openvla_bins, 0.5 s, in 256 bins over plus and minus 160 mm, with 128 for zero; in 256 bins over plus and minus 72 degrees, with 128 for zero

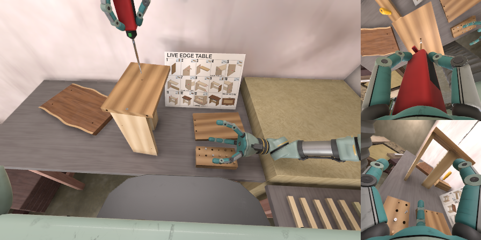R 132 78 550, -99 -12 3, 11 -83 55, 135, tips 0 -76 147, 66 38 147, -65 37 147. L -139 -270 397, 0 59 81, 100 4 -3, 39, tips 0 25 145, 22 -15 146, -28 -12 146. Base. Head 2 53. Camera 1525, 0 -60 -80

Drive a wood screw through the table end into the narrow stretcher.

127 128 128 128 128 128 243 128 128 128 128 128 128 128 128 128 125 129 129 128 128 128 44 128 128 127 128 128 128 128 128 128 128 128 128 128 128
